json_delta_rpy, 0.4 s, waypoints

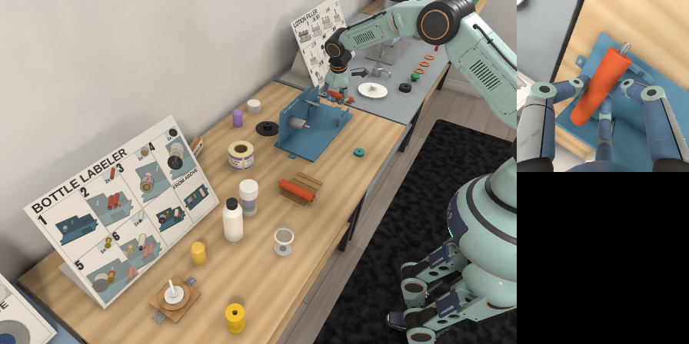R 462 -450 93, -11 -26 -96, 35 89 -28, 23, tips 0 -27 146, 12 11 143, -11 11 143. Base. Camera 522 783 844, 14 -71 -69, -98 -20 1

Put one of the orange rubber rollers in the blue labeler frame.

{"arm": {"position": {"x": 2.7, "y": -2.6, "z": 0.0}, "rotation": {"roll": -0.1, "pitch": -0.9, "yaw": -0.3}, "grip": 0.06, "thumb": {"thumb_x": 0.0, "thumb_y": 12.6, "thumb_z": -4.6}, "index": {"index_x": -5.2, "index_y": -7.2, "index_z": -3.5}, "middle": {"middle_x": 4.7, "middle_y": -7.2, "middle_z": -3.3}}, "base": {"forward": -0.2, "left": 0.1, "turn_left": 0.0}}
